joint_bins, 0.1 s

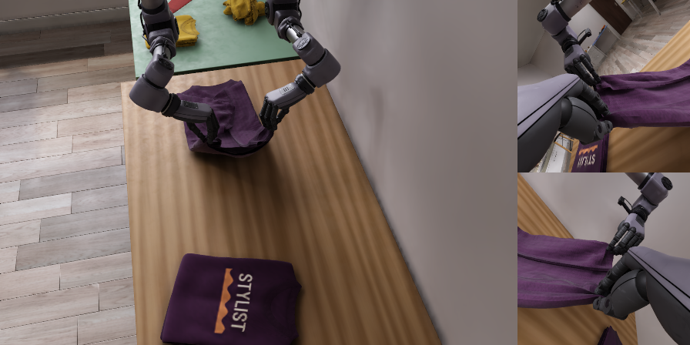R joints -16 -7 125 44 -97 -92, 311 -92 269, 25 23 -94, -10 97 21, 2, tips 15 34 125, 21 51 126, 5 51 125, -11 48 122, -28 49 110. L joints -21 -4 127 48 -91 -87, 296 97 269, 25 -25 -93, 0 97 -26, 2, tips 16 -42 123, 21 -59 126, 5 -58 126, -11 -52 121, -29 -53 109. Torso joints 726. Base. Camera 1423 -153 1370, -65 12 -75, 19 98 0

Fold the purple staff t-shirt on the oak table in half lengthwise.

128 128 127 128 128 128 0 128 128 128 128 128 128 128 128 128 128 128 128 128 128 128 128 128 127 128 128 128 0 128 128 128 128 128 128 128 128 128 128 128 128 128 128 128 136 128 128 128
